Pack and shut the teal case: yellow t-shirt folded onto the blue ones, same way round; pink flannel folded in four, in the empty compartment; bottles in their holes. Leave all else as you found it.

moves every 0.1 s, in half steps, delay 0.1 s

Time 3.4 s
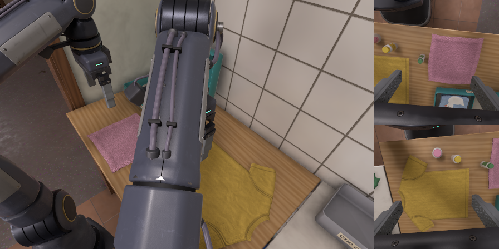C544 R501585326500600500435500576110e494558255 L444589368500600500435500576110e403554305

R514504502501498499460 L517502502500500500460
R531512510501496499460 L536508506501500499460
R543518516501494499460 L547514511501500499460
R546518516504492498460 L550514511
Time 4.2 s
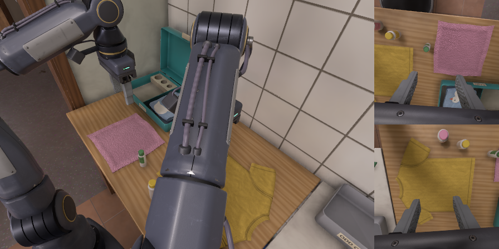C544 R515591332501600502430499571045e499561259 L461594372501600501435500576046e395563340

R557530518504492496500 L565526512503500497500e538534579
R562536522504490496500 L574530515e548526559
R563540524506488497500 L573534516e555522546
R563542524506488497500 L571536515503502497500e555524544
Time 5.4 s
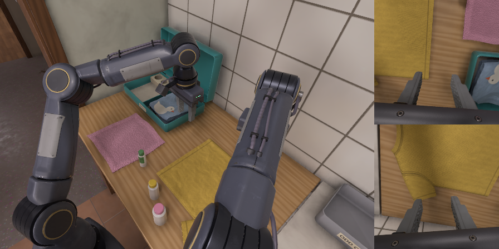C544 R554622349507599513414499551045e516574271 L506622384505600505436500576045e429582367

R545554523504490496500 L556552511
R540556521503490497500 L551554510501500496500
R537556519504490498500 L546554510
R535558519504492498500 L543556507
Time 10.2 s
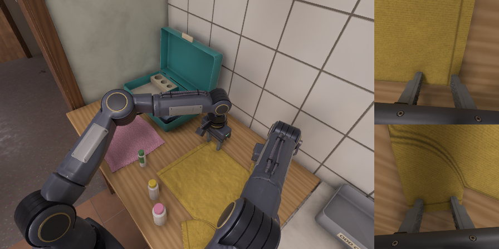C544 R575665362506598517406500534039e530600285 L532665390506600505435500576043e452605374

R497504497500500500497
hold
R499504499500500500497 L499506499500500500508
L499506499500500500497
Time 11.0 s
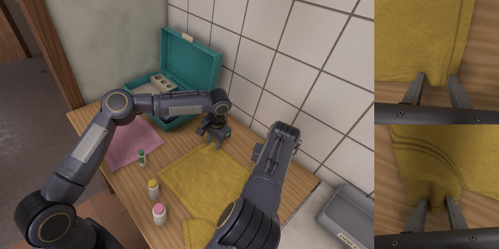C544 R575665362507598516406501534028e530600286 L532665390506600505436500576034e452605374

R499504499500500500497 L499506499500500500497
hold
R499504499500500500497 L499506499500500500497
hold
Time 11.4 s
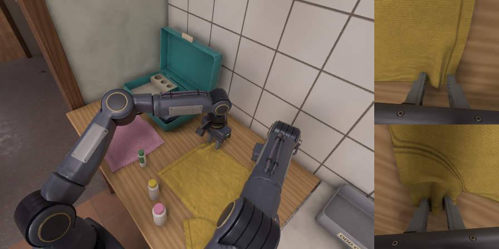C544 R575665362506598516406500534022e530600286 L532665390506600505436500577029e452605374

R500504497501500501497 L499506499500500500497
hold
R500504497500500500497 L499506499500500500497
hold
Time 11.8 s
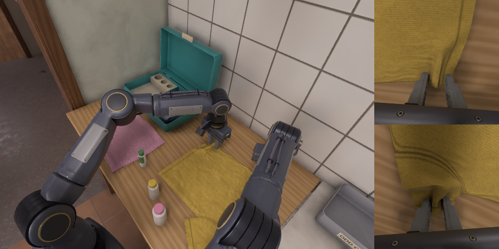C544 R575665362506598517406500534017e530600285 L532665390506600505436500577024e452605374

R497504497500500500497 L499506499499500501497
hold
R499504499500500500497 L499506499500500500497
hold
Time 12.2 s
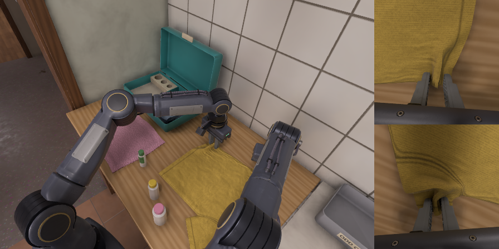C544 R575665362506598517406500534011e530600285 L532665390505600504436500577018e452605374

R500504497500500500497 L499506499500500500497
hold
R500504497499500501497 L499506499500500500497
hold
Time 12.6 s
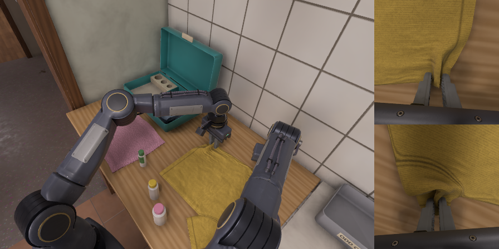C544 R575665362506598517406500534004e530600285 L532665390505600504436500577013e452605374

L499506499500500500497
hold
L499506499500500500497
R500504497500500500508
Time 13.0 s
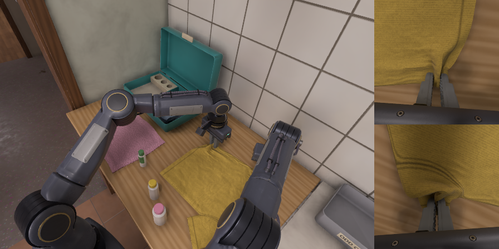C544 R575665362506598517406500534004e530601285 L532665390505600504436500577007e452605374

hold
L497506500500500500497
hold
hold
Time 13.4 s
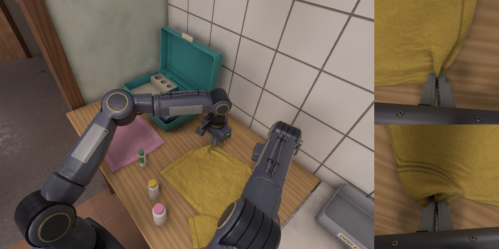C544 R575665362505598517406499534004e530601285 L532665390506600504436500577004e452605374

hold
hold
R500496497501502499504 L497500500e503508503
R500488497 L497496500503498500500e500506503
R498480496503504497500 L497490500
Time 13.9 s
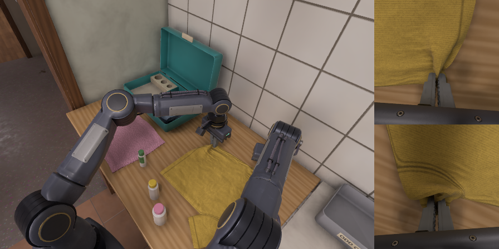C544 R575664362506598517406499535004e530600285 L532665390506600505436500577004e452606374

R497474494503506497500 L497484500503498497500
R496470493503506497500 L496480499504500496500
R496470493504506498500 L496480499504500496500
R494470492504506498500 L496480496503498497500
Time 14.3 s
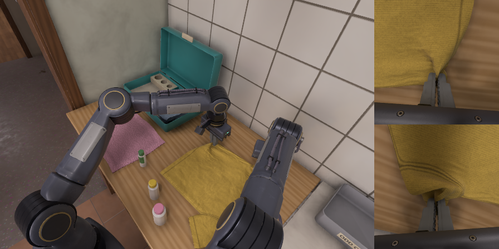C544 R574659361508598520408500539004e529594282 L532661390508599507435500576004e449603374

R493470490504508498500 L494482497503498497500
R491470489506510497500 L494482497504498496500
R490472488506510497500 L493484496504498496500
R487472485504512496500 L490484493504498496500
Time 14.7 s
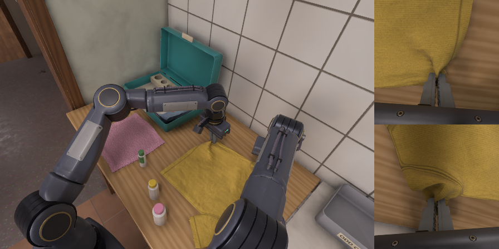C544 R572652359511597523411500545004e526587278 L531658389511599510434500575004e447600374

R482474481504514496500 L488484492505498494500
R477476475506516497500 L487486490505496494500
R474478473506516497500 L486486489505496494500
R472480471503514497500 L485488486505498494500
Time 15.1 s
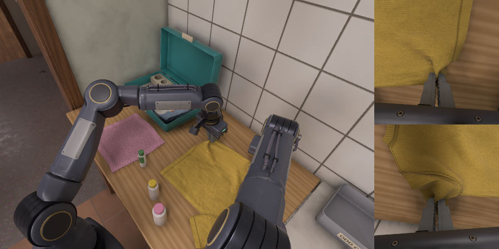C544 R567647355517595525417500555004e521578272 L528655388515598514432500574004e441596374

R472482471503512497500 L484490485505498494500
R472484471504512498500 L483492486506496497500
R474486470503512497500 L484494488504498496500
R475488474503510497500 L486496489503498497500
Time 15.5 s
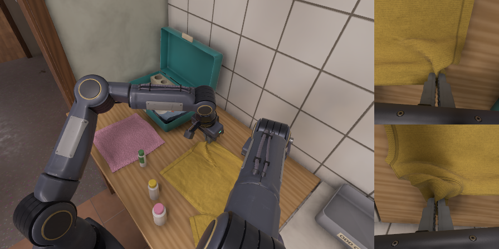C544 R562644349521594526422500563004e516570265 L525653385519597518431500573004e436592373

R480490481501508499500 L487494490503498497500
R490494488 Le494502503
R497498494
hold
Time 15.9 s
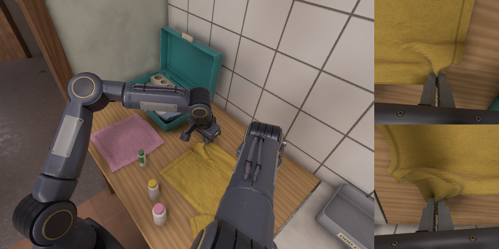C544 R559643346522594526424500566004e513568262 L524653384520596519431500572004e434592373

hold
R498498496501500499500
hold
R500498497
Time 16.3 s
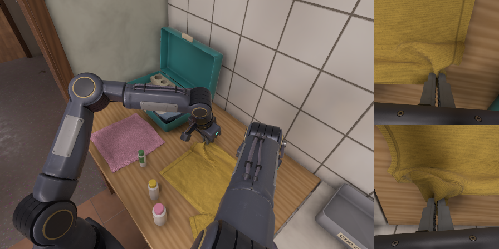C544 R559643346523594526424500565004e513567262 L524653384520596519431500572004e434592373

hold
hold
hold
R496496493503502497500 L496498496504500496500
R491496489507504493500 L494496495508502491500
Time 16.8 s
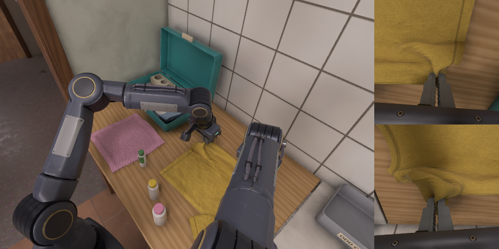C544 R559643346523594526425500566004e513567261 L524653384520596519431500572004e433591373

R485494486511504488500 L491492492512504487500
R484492482512504487500 L490492490514506485500
R482494481515506487500 L488492492515506484500
R482494481517506485500 L488494492516506483500
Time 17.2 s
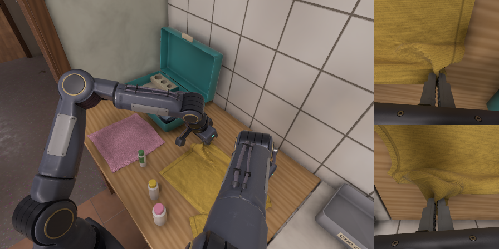C544 R556642343531589533427500568004e507562255 L522652382531591527433500575004e426587372

R480494478516506483500 L487494490518506481500
R478494477516506483500 L488494489518508478500
R478496477516508483500 L487494488518508478500e461482488
R479498475516508483500 L487496488516508480500
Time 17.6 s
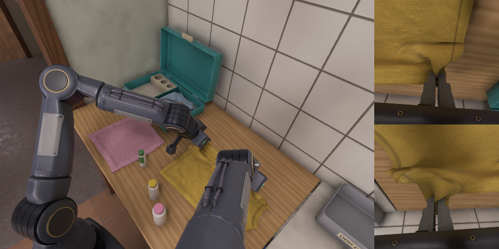C544 R551641339544579543430500571004e497557250 L520651380546581536438500578004e417582368

R478502477516506483500 L487498488515508481500
R477510475515506481500 L487500488514510480500
R478516477512508484500 L487502488512510481500
R480518478514508485500 L486506489512508484500
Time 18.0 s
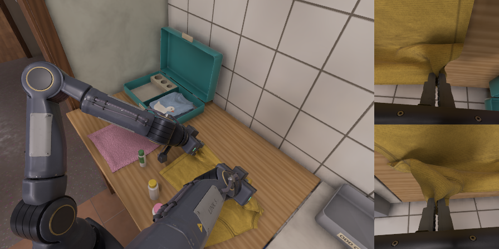C544 R546643335555567550433500574004e476557254 L517651378559570540443501582004e411579366

R485516478514506485500 L487506490511508486500
R487512479511506486500 L490506490510508487500
R487512482510506490500 L493506490508506488500
R491512483508506491500 L494504492507504490500
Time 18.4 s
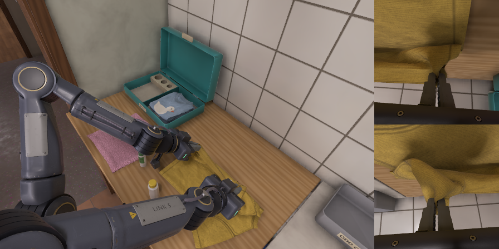C544 R542647331563557553436500577004e447571268 L515652375569560541449500586004e407581367

L497500494504502493500
hold
R501500496500500500500
hold
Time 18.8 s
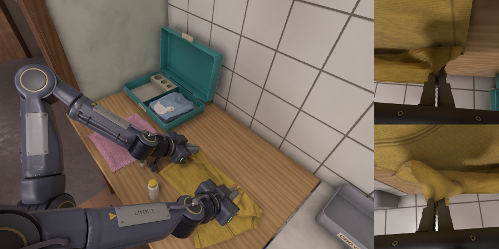C544 R541648330566553554437500578004e442576271 L514653375572556541450500587004e406583369

L497498500
hold
R506498503496498504500 L501498501497498506500
R513496507492496509500 L507496504495498511500
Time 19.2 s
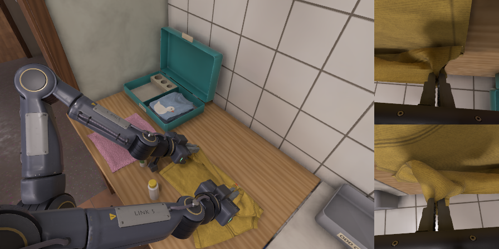C544 R541648330565554554437500577004e444574270 L514653375572556541450500587004e406582368

R517496508488494510500 L511492505493496513500
R517496511486494512500 L510492510492494514500
R519496515486492515500 L512494511489494517500
R522492518485490516500 L512494511488494519500
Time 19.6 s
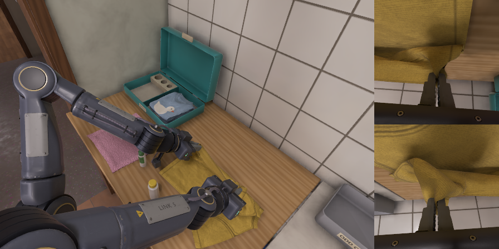C544 R545648333558564551433501574004e472559259 L516652377564566540447500585004e411578365

R526490519483490515500 L513496510486494520500
R526490519482490516500 L514498511485494522500
R522494521482488519500 L515502514485492522500
R522496521481488520500 L515502514487492523500
